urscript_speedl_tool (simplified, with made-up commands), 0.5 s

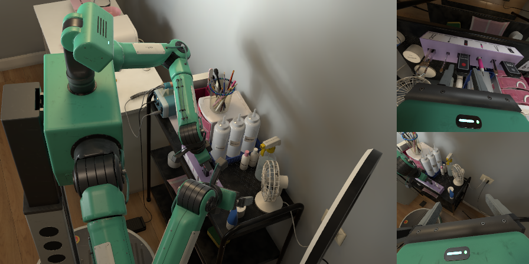R 168 1066 771, 49 67 55, 85 -25 -46, 110. L 137 1408 1161, 34 93 15, -40 0 92, 44. Base. Camera 1527, 6 73 68, 100 -8 0

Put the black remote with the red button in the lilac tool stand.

right: speedl(in_tool([0.000, 0.000, 0.000, 0.00, 0.00, 0.00]), a=5)
right: rq_move(0)
left: speedl(in_tool([-0.001, 0.001, -0.019, 0.00, 0.00, 0.00]), a=5)
left: rq_move(153)
set_base([0.000, 0.000, 0.000])
